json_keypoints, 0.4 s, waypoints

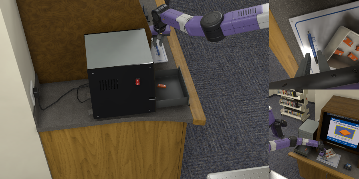R 773 506 928, 28 -1 -96, 0 100 -1, 21. Camera -905 854 2323, 69 -9 -72, -14 -99 -1
{"arm": {"points": [740.1, 507.3, 1043.0, 773.3, 486.0, 927.9, 773.5, 526.9, 927.6]}}

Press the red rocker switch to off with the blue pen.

{"arm": {"points": [744.1, 506.0, 1017.1, 777.2, 485.4, 901.7, 777.4, 526.3, 901.8]}}
